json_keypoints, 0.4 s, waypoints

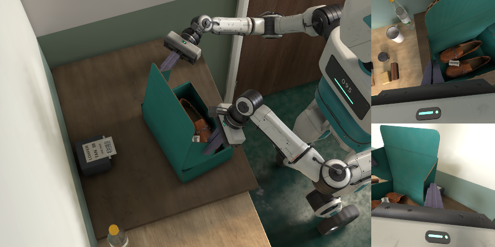R 614 -369 206, 88 47 -7, 48 -88 7, 0. L 586 -55 209, 46 -4 -89, -17 -98 -5, 2. Base. Camera 940 517 1722, -20 -40 -89, -90 44 0
{"right": {"points": [508.2, -425.4, 214.6, 608.8, -359.9, 205.3, 618.4, -377.4, 206.7]}, "left": {"points": [531.1, -50.4, 315.8, 584.3, -65.8, 208.8, 588.0, -44.2, 209.8]}, "base": [0.0, 0.0, 0.000]}

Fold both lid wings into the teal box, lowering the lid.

{"right": {"points": [507.0, -419.0, 214.1, 607.3, -353.1, 204.5, 617.0, -370.6, 206.0]}, "left": {"points": [531.4, -64.6, 315.3, 586.4, -74.5, 208.7, 587.0, -54.5, 209.0]}, "base": [-0.2, 0.0, -0.001]}
